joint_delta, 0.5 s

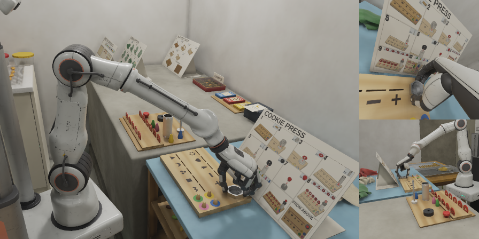R joints 36 2 119 -21 27 14, 510 -327 865, 1 1 -100, 69 -72 0, 47, tips 21 32 176, 33 101 178, 9 101 177, -14 59 81, -31 59 73. Torso joints 356. Base. Camera -196 -792 1520, 60 67 -44, 76 -65 6

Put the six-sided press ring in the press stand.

R498494501492512499485t503536490i498482496m499482494r499502499l500500499 T499 B500500500
